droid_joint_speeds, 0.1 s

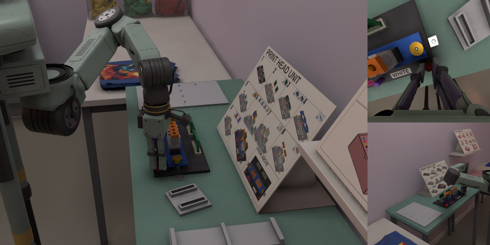R joints -52 109 72 144 64 85 -61, 464 -116 43, 0 0 -100, -55 -84 0, 16. Torso joints 620. Base. Camera 182 -994 644, 33 82 -47, 93 -38 -1

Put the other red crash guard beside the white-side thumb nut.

[0.02, -0.01, 0.07, 0.02, 0.06, -0.04, -0.02, 0.92, 0.000, 0.000, 0.000, 0.00]
